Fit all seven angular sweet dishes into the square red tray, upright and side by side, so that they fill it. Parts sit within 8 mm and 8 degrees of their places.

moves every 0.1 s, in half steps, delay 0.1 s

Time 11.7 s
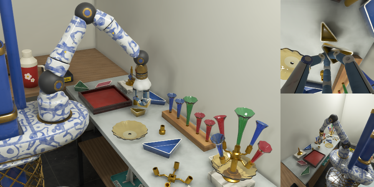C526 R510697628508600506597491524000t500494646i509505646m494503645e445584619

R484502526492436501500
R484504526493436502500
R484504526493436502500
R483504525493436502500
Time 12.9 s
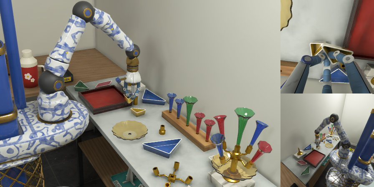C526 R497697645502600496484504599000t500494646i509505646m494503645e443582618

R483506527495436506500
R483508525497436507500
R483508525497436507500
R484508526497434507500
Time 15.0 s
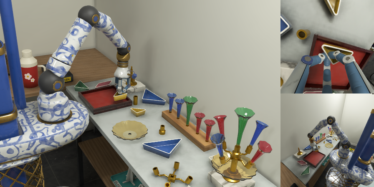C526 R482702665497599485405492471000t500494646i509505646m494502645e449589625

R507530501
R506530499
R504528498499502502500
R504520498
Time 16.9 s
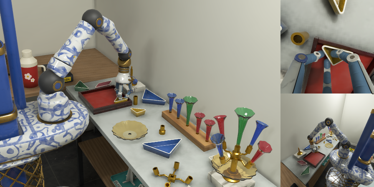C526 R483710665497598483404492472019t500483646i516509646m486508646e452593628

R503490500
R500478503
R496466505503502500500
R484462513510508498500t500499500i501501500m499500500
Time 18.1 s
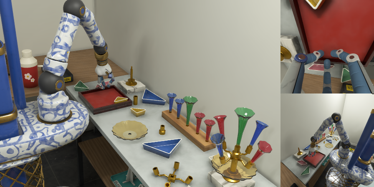C526 R452700689506597522401504509020t500482647i516509647m485508647e430580623

R412512575497530539500e495530557
R418512570492528542500
R427510562490524541500
R444508547494518533500
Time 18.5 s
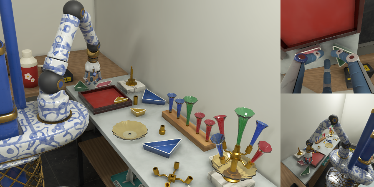C526 R434702703488597521406483529020t500482647i516509647m485508647e431585631

R464506532497512526500
R481504518499508517500
R495502506
hold
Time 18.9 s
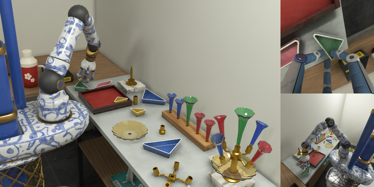C526 R424703711472594519415467540020t500482647i516509647m485508647e435591637

hold
hold
R506510502
R509520505500502500500
R511530506500504500500
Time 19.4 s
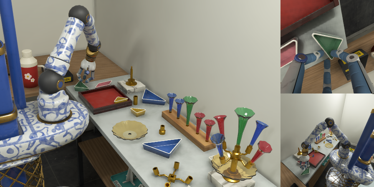C526 R424704711472594519415466540020t500482647i516509647m485508647e435591637

R509534505
R507534501
R506528499
R503520500
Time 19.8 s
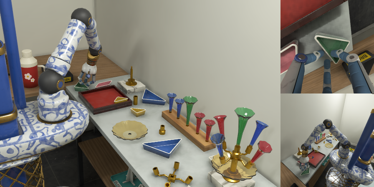C526 R426711712472594519415466541020t500482647i516509647m485508647e438596641

R503514500
hold
hold
Rt500504500i497498500m502499500
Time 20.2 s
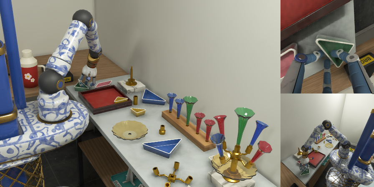C526 R426713712472594520415466541020t500482647i516509647m485508647e438597642

Rt500506500i495497500m504498500
Rt500506500m504498500
Rt500506500i495497500m505498500
Rt500506500i495497500m505498500
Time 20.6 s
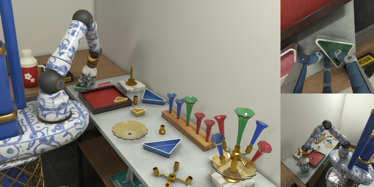C526 R426713712472594520415466541011t500488647i512507647m488507647e438597642

Rt500506500i499499500m505497500
Rt500501499i500500499m505497500
Rm505497500
Rt500508496i489493494m507496495
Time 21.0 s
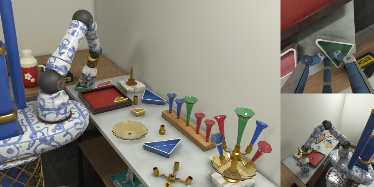C526 R426713712472594520415466541005t500491647i512507647m493504648e438597642

Rt500519490i476486485m520489485
Rt500527482i467481472m529484472
Rt500528481i466480470m531482470
Rt500527481
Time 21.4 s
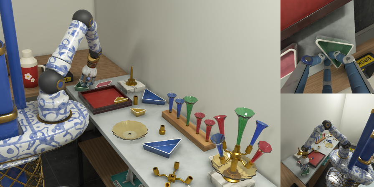C526 R426713712472594520415466541000t500495646i509506646m494503646e438597642

R501496498
R501490498i467479470
R503476500
R504460498
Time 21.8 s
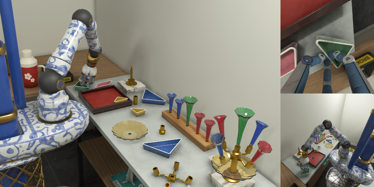C526 R426711712472594520415466541000t500495646i509506646m494503646e437595641

R504446498
R503442500
R503452500
R503468500
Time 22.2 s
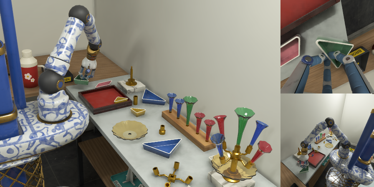C526 R426699712473594520415467541000t500495646i509506646m494503646e435590636

R504484498
hold
hold
hold
R508502486500496500500
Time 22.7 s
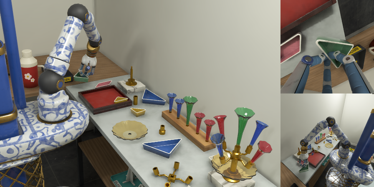C526 R426697712472594520415466541000t500495646i509506646m494503646e434589635

R515500471498490499500
R527500450498482499500
R539502432498474499500e507488478
R548504411497466500500e511486470
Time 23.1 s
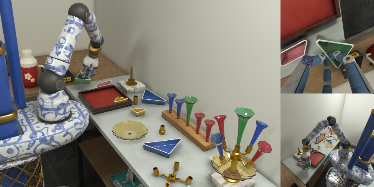C526 R430697704472595516411468533000t500495646i509506646m494503646e436587632

R554502400497462500500
R557504394497460500500
R558506393497460500500
R557506394499460502500
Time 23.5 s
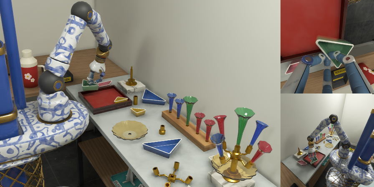C526 R441698682469595507405469508000t500495646i509506646m494503646e441584623

R555508396498460503500
R552510406498464503500
R545510421498468503500
R532506441498476503500
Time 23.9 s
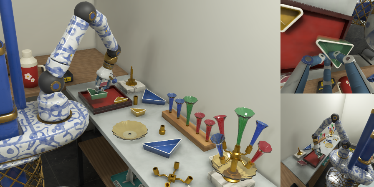C526 R452699661467594497407467482000t500495646i509506646m494503646e446582614

R522504463499486502500
R512504482
hold
hold
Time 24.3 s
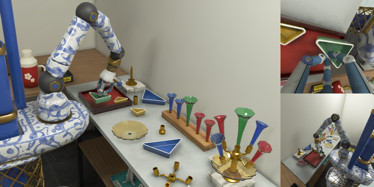C526 R455700654466594494410466473000t500495646i509506646m494503646e448582611

hold
hold
R500506500
R499512502
R499520502498502499500e494504521
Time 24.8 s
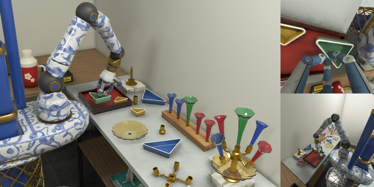C526 R455700654467594494410466474000t500495646i509506646m494503646e448582611

R500526500
R500530500
R502532497
R502530497
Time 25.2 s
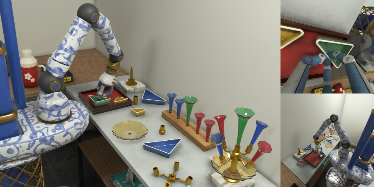C526 R454706655467594493409467475000t500495646i509506646m494503646e450585615

R501524496
R501516496
R502510497
hold
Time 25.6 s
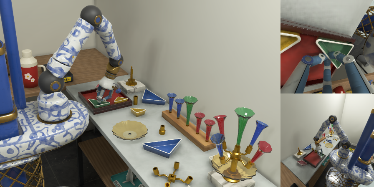C526 R454710654467594493409467475000t500495646i508507646m494503646e452586616

hold
Rt500520487i474483480m524486480
Rt500507496i490494494m509495494
Rt500499500i501500500m499500500
Rt500499500i501500500m499500500
Rt500498500i501500500m499500500
Rt500498499i501500499m499501499
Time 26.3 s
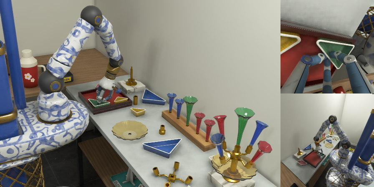C526 R454711654467594493409467475004t500493646i511508647m492504647e452587616

Rt500493499i504502499m496502499
Rt500490500i506502499m494504500
Rt500492501
Rt500497501i502500500
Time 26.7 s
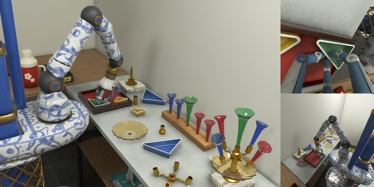C526 R454711654467594493409467475017t500483646i516510646m487507646e452587616

Ri499499501
R503494500
R504484498
R508470493500502497500i499499500
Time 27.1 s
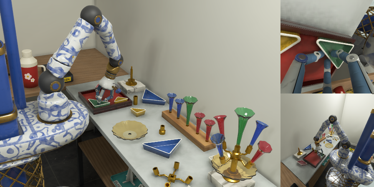C526 R454709654467594493409467475018t500483646i515509647m486508646e451586615

R513462487499504494500t500499500i501500499m498501500
R527462473501508486500
R543468455503514474500i501500500
R561478436506520464500
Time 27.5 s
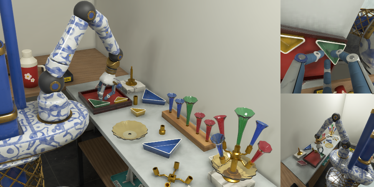C526 R460701648478598496404478480020t500482646i516509646m484509646e443578608

R575490422509526456500
R582496414511530458500
R584500411512530463500
R588500409509530469500
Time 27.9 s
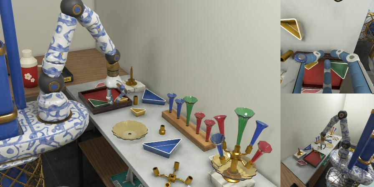C526 R475699633505600505400505498020t500482646i516509647m484509646e435573600

R588500409508530473500
R590502410505532478500
R591502409504532483500
R594500408502530488500
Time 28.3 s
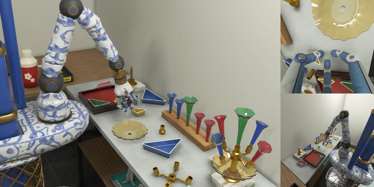C526 R496698612526596507406523524020t500482646i516509647m484509646e437573592

R592500407502530491500
R592502410501530493500
R592502410499530494500e534514496
R592502410501530496500
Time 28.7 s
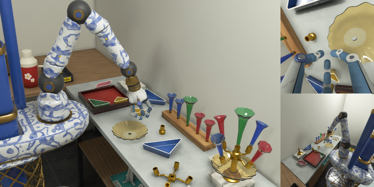C526 R516697592532595502415527545020t500482646i516509647m484509646e446577587

R592502410501530496500
R592502407501532496500
R592502410502530494500
R591504412502530494500
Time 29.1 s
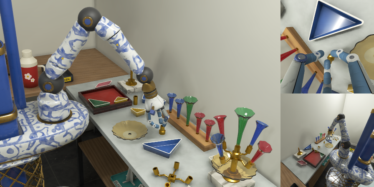C526 R535696573534594497428529563020t500482646i516509647m484509646e458583582

R592504410504530495500
R594502411505530494500e542536485
R593502413503530493500
R584504424503526493500
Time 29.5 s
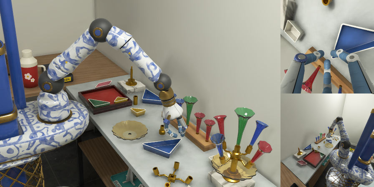C526 R554696554536593492445529578020t500482646i516509647m484509646e469594577

R570504435503522493500
R552504452504516495500
R535504469502510497500
R520506485
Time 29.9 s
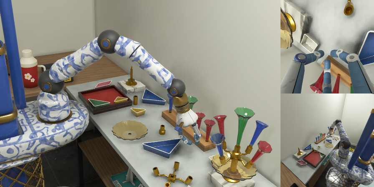C526 R564696544538592490455528585020t500482646i516509647m484509646e475601573

hold
R506504499
hold
R506504499
R511502499500502500500
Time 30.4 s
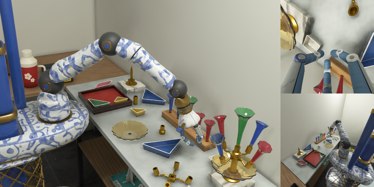C526 R566696542539592490456528585020t500482646i516509647m484509646e476603572

R520500498500504500500
R534502496501506498500
R547504496502508497500
R556514494502512497500
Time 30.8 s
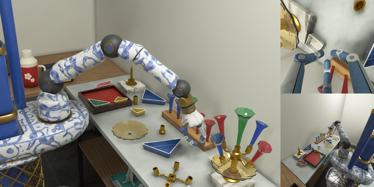C526 R572695542539591489460528587020t500482646i516509647m484509646e480608572

R563520492502512494500
R559524493502510494500
R549526493502510497500
R538524494502508497500
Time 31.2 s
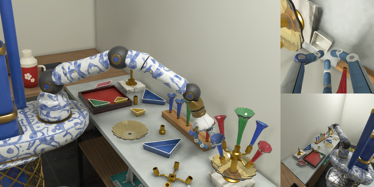C526 R583700541540591487468527591020t500482646i516509647m484509646e486621572

R527520496
R515512497500502497500
hold
hold
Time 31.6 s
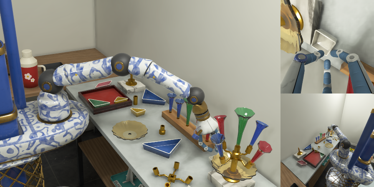C526 R586702541541590487471527592020t500482646i516509647m484509646e488625571

hold
R507512498
R507522501
R507534501
